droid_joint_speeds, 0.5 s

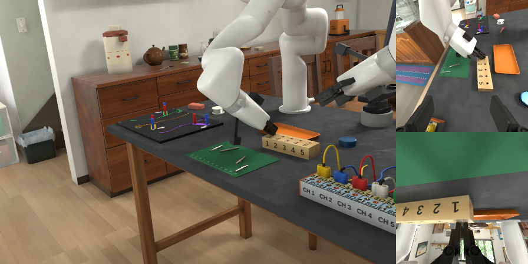R joints 46 44 -29 92 35 98 10, 414 -80 64, -74 7 -67, -10 -99 0, 5. L joints 14 -24 -4 160 83 42 -137, 412 159 191, 34 -75 -57, -94 -26 -22, 89. Camera 1207 841 454, -48 -82 -31, -85 53 -8

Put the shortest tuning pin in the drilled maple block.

[0.00, 0.00, 0.00, 0.00, 0.00, 0.00, 0.00, 0.79, 0.00, 0.00, 0.00, 0.00, 0.00, 0.00, 0.00, 0.00]
